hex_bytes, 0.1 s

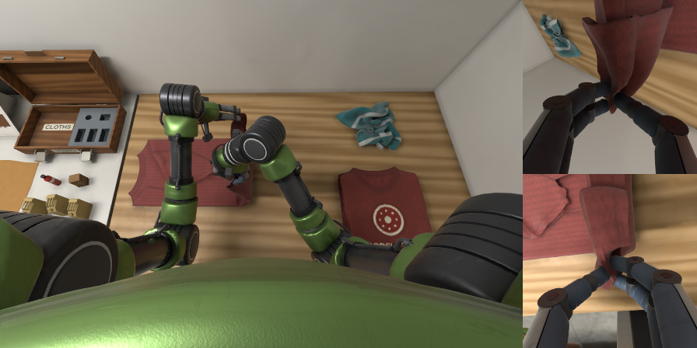R -84 629 244, -7 100 0, 100 7 -5, 0, tips 0 -7 144, 12 8 145, -12 8 147. L -86 630 452, 67 66 34, -74 63 25, 2, tips 0 12 144, 12 -7 147, -12 -6 147. Base. Head 0 68. Camera 827, 0 93 37, 100 0 0

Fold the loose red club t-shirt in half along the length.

7FF7EB803800800800FFF8008008008008008008008008007FF8117F380B7FD7FCFFF80080080080080080080080080080090D803800800
